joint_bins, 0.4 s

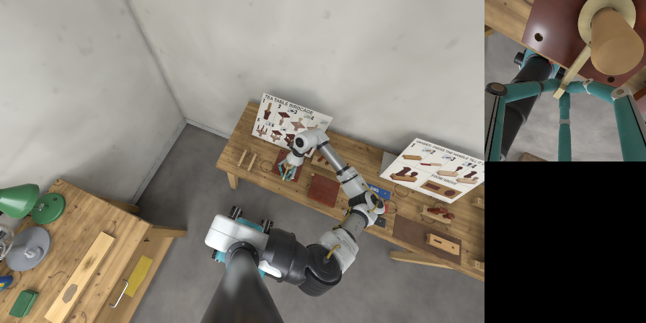R joints 59 34 -72 91 -99 102 -34, 408 -90 938, -34 1 -94, -3 -100 0, 5, tips 0 -14 199, 4 3 199, -6 3 198. Torso joints 484. Base. Camera 30 14 1983, 33 14 -93, 38 -93 0

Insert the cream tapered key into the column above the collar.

125 132 131 128 131 122 118 0 128 128 128 128 128 128 128 128 128 128 128 128 128
